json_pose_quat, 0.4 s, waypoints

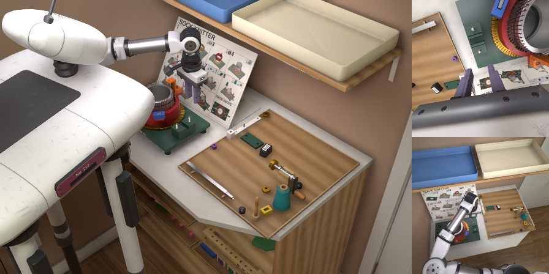R 674 14 177, 0 0 -100, 31 95 0, 31. Base. Camera -428 -785 1179, 62 42 -66, 55 -84 -2
{"arm": {"position": [0.674, 0.014, 0.177], "rotation": [0.001, -0.155, -0.988, -0.001], "gripper": 0.031}, "base": [0.000, 0.000, 0.000]}

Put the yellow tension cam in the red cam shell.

{"arm": {"position": [0.611, -0.114, 0.143], "rotation": [0.001, -0.177, -0.984, -0.003]}}
